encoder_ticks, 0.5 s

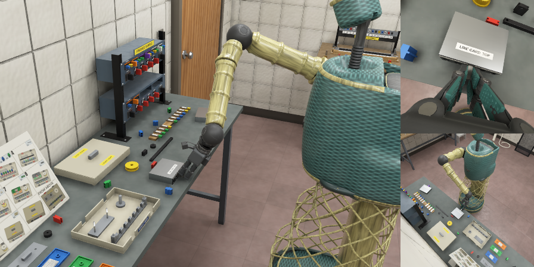R joints 114 -11 57 102 -102 -60 117, 622 294 909, 47 1 -88, 2 -100 0, 11. Torso joints 671. Base. Camera 83 1638 1851, 30 -83 -46, -93 -35 4
3344,1920,2702,3208,888,1370,3375,11,671,0,0,2048

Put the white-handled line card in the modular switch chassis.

3370,1941,2731,3210,922,1353,3337,0,672,0,0,2048
